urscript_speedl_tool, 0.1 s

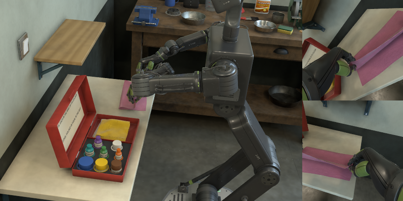R 4 1080 1947, -25 86 -45, -96 -17 20, 0, tips 15 42 123, 25 52 125, 5 52 124, -10 43 56, -22 42 51. L -27 1083 1711, -20 97 -14, 97 17 -17, 0, tips 16 -45 122, 24 -55 125, 6 -54 124, -10 -43 56, -22 -42 51. Base. Camera 1965, 3 53 85, 100 -5 0

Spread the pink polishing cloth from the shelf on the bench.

speedl(in_tool([-0.006, -0.009, 0.017, 0.00, 0.00, 0.00]), a=5) # right
rq_move(255) # right
set_thumb([0.000, 0.000, 0.000]) # right
set_index([0.000, 0.000, 0.000]) # right
set_middle([0.000, 0.000, 0.000]) # right
set_ring([0.000, 0.000, 0.000]) # right
set_little([0.000, 0.000, 0.000]) # right
speedl(in_tool([-0.006, 0.022, 0.006, -0.01, -0.02, -0.09]), a=5) # left
rq_move(255) # left
set_thumb([0.000, 0.000, 0.000]) # left
set_index([0.000, 0.000, 0.000]) # left
set_middle([0.000, 0.000, 0.000]) # left
set_ring([0.000, 0.000, 0.000]) # left
set_little([0.000, 0.000, 0.000]) # left
set_base([0.000, 0.000, 0.00])
